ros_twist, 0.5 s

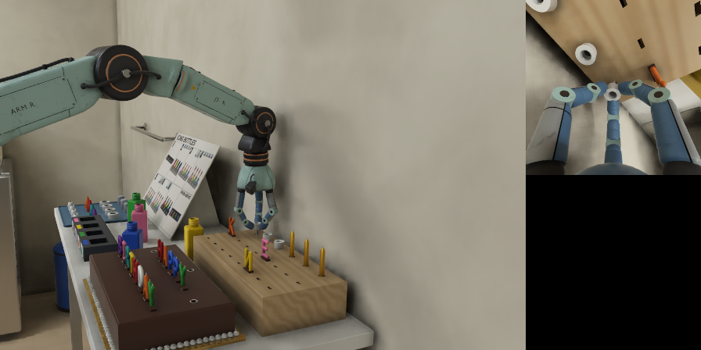R 673 160 105, 6 7 -100, -47 88 3, 17, tips 0 -18 146, 14 8 146, -13 8 146. Base. Camera 175 -924 433, 42 89 -17, 91 -42 2

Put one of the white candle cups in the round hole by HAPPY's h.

twist: {linear: {x: -0.049, y: -0.001, z: 0.122}, angular: {x: 0.00, y: 0.00, z: 0.00}}
gripper: {position: 0.002}
thumb: {thumb_x: 0.000, thumb_y: 0.000, thumb_z: 0.000}
index: {index_x: 0.000, index_y: 0.000, index_z: 0.000}
middle: {middle_x: 0.000, middle_y: 0.000, middle_z: 0.000}
cmd_vel: {linear: {x: 0.000, y: 0.000}, angular: {z: 0.000}}
